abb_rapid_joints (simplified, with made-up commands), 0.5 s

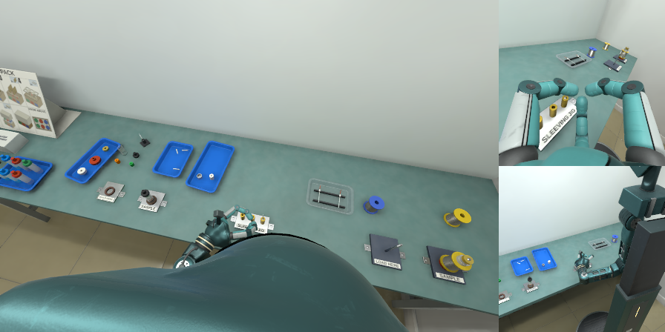R joints -81 -12 94 -91 -91 -154, 317 87 134, 65 -74 -18, -76 -60 -25, 13, tips 0 -15 136, 13 7 136, -13 7 136. Torso joints 735. Base. Camera 96 24 817, 52 19 -84, 34 -94 0
MoveAbsJ [-80.9,-12.0,94.3,-91.0,-91.4,-154.4], v10, fine, tool0;
g_MoveTo 12.9;
Set_thumb [0.0,-15.0,136.2];
Set_index [12.6,7.3,136.4];
Set_middle [-12.7,7.3,136.3];
Set_torso [734.6];
Set_base [0.0,0.0,0.0];

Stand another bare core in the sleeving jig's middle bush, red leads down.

MoveAbsJ [-73.5,-14.7,111.4,-90.4,-91.6,-148.9], v150, fine, tool0;
g_MoveTo 12.7;
Set_thumb [0.0,-14.7,136.3];
Set_index [12.6,7.3,137.1];
Set_middle [-12.4,7.7,136.3];
Set_base [0.1,0.0,0.0];
